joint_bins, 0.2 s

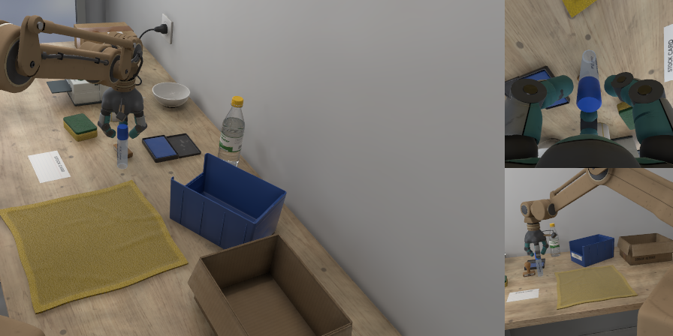R joints 1 63 114 0 90 -85, 761 -13 975, 0 0 -100, 11 99 0, 40, tips 0 -30 119, 26 15 120, -27 15 119. Torso joints 166. Camera -256 -509 1686, 81 11 -58, 25 -96 16

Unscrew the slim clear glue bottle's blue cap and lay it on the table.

128 128 127 129 129 213 77 128 128 128 128 128 128 128 128 128 128
